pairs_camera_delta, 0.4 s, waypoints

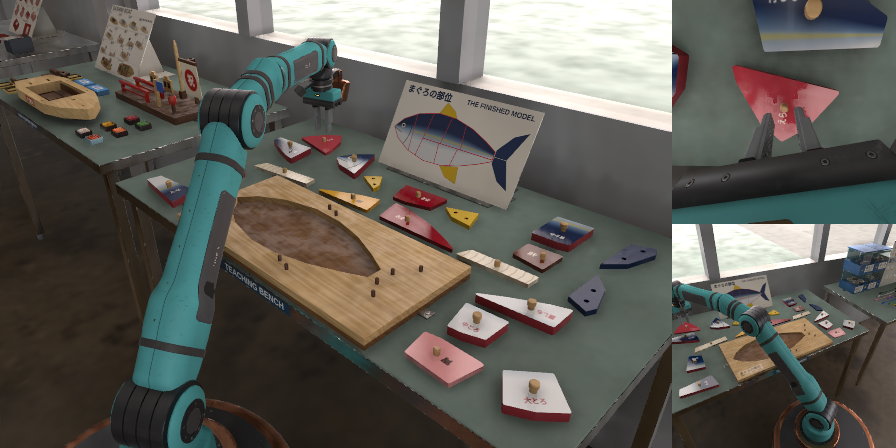R -39 -296 1748, 3 87 50, -84 -25 49, 28. Base. Camera 663, -3 -87 -49

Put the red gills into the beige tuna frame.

position x=+1 y=+28 z=+16 rotation rx=+0.0 ry=+0.0 rz=+0.1 | base forward=+0 left=+0 turn_left=+0.0
